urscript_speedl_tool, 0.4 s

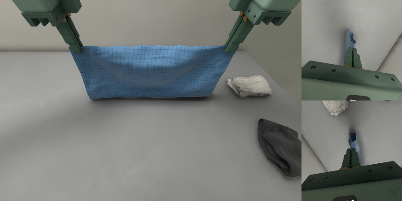R 194 144 292, -2 99 11, -1 11 -99, 2. L -180 146 294, 0 99 11, 1 -11 99, 2. Base. Head 0 50. Camera 485, 0 77 64, 100 0 0

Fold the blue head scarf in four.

speedl(in_tool([0.002, 0.052, 0.036, 0.04, 0.00, 0.00]), a=5) # right
rq_move(242) # right
speedl(in_tool([0.000, -0.054, 0.035, -0.07, 0.00, 0.00]), a=5) # left
rq_move(255) # left
set_base([0.000, 0.000, 0.000])
set_head([0.00, 0.00])
